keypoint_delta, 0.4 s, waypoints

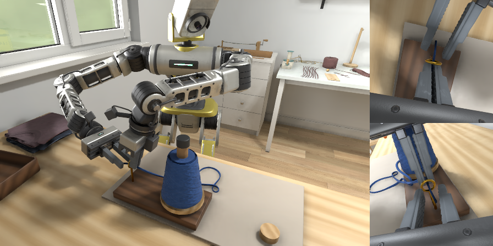R -166 401 538, 77 29 -57, -60 0 -80, 22. L -130 393 519, -24 96 11, 43 0 90, 3. Base. Camera 495, 1 46 89, 100 -2 0

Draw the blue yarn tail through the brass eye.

R500500499487501483513501518 L500500500498501496502501504 B500500500
